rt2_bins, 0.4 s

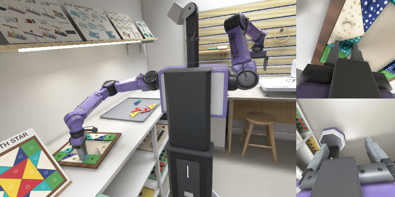R 474 -346 323, 0 0 -100, 0 -100 0, 94. L -316 529 31, 0 0 -100, 88 47 0, 32. Base. Camera -834 -142 564, 86 41 -32, 40 -91 -11

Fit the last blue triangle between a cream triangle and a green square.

0 128 128 128 128 128 128 0 149 130 151 128 128 122 167 128 128 128
